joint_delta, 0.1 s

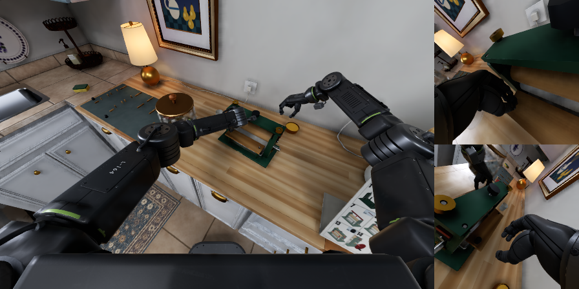R joints 75 43 -71 47 108 -64 -57, 659 -326 213, 2 2 -100, 62 79 3, 28, tips 12 19 105, 20 60 106, 6 60 106, -9 34 56, -18 33 50. L joints 72 -7 -93 48 37 -68 93, 649 -68 125, 8 -9 -99, -93 -37 -4, 10, tips 13 -27 105, 20 -51 106, 5 -49 105, -9 -36 47, -18 -35 43. Torso joints 912. Base. Head 0 52. Camera 131 -2 660, 61 0 -79, 0 -100 0

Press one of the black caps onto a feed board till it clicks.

R500500500499500500500500t500500500i500500500m500500500r500500500l501500499 L493492498482499507495490t503484495i498511496m500504499r500500500l501501501
